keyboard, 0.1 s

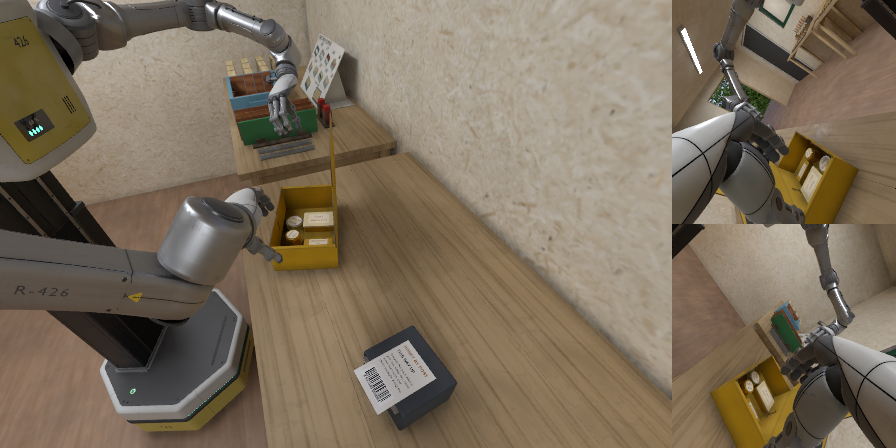R -154 389 410, 27 89 37, -37 -26 89, 88, tips 10 -2 134, 25 102 136, 6 103 135, -11 104 132. L -159 390 864, 28 89 -36, 35 26 90, 68, tips 12 -9 135, 25 -93 136, 6 -93 136, -11 -94 132. Base. Camera 614, -4 67 74, 100 6 0

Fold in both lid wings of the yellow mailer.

R> d14 r8 w16 k1 q4 x2 L> d14 r8 s16 i1 e3 z15
